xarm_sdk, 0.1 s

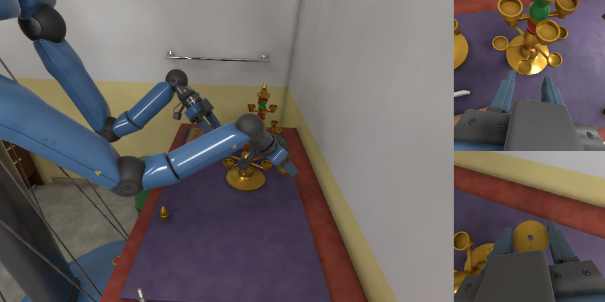R 759 -114 141, 65 16 -74, 25 -97 0, 55. L 568 75 178, 53 -41 -74, -61 -79 0, 44. Base. Camera 430 -691 596, 19 82 -54, 98 -21 2
right.set_servo_cartesian([759.0, -113.7, 141.2, 179.7, -42.0, 14.6])
right.set_gripper_position(497)
left.set_servo_cartesian([567.9, 75.2, 178.1, 180.0, -42.3, -37.6])
left.set_gripper_position(394)
base.move(0.0, 0.0, 0.0)

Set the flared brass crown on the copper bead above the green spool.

right.set_servo_cartesian([748.0, -94.8, 188.8, 179.6, -42.1, 14.7])
right.set_gripper_position(408)
left.set_servo_cartesian([567.6, 75.3, 178.3, 180.0, -42.3, -37.6])
base.move(-0.1, -0.1, 0.0)
